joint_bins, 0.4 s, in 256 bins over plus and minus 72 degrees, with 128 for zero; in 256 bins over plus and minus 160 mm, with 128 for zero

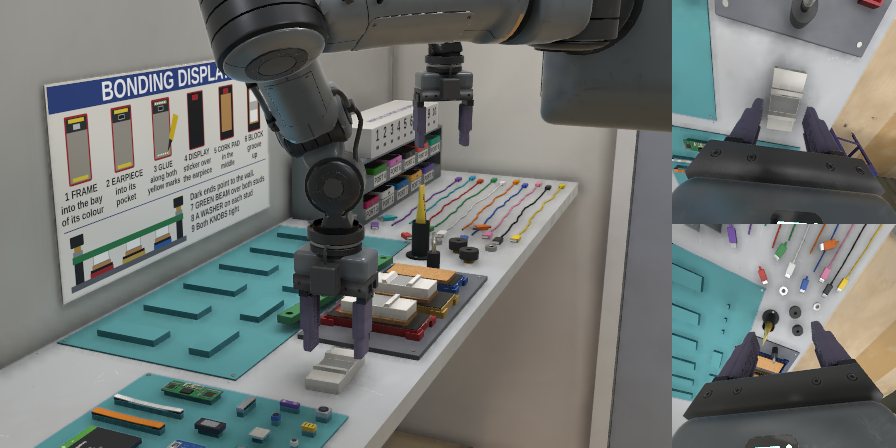R joints 122 66 -122 132 -80 7 27, 352 -320 199, 0 0 -100, -81 -59 1, 74. L joints 91 57 -124 132 -64 -21 -106, 294 263 38, 0 0 -100, -100 -7 0, 56. Torso joints 588. Base. Camera -133 1186 476, 40 -87 -27, -91 -42 0

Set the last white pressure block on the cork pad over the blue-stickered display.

128 128 128 128 128 128 128 199 123 126 127 124 132 125 125 153 128 128 128 128
